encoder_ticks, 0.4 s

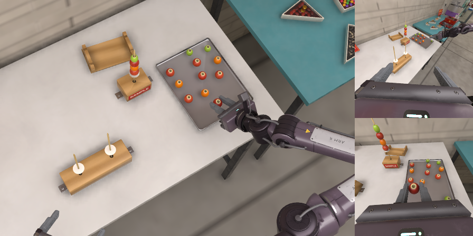R joints 70 115 -93 130 -15 -25 -79, 453 -473 965, 79 -19 -59, -23 -97 0, 28. L joints 84 65 -57 113 -60 30 -95, 488 101 1174, 21 -81 -55, -95 -29 8, 110. Torso joints 703. Base. Camera 253 191 2405, 17 -35 -92, -78 -62 9
2846,3353,994,3522,1872,1758,1145,28,3006,2787,1401,3330,1360,2389,964,110,703,0,0,2048

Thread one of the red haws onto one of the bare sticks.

2884,3339,1094,3571,1756,1888,1117,26,3005,2787,1401,3330,1361,2389,964,110,703,0,0,2048
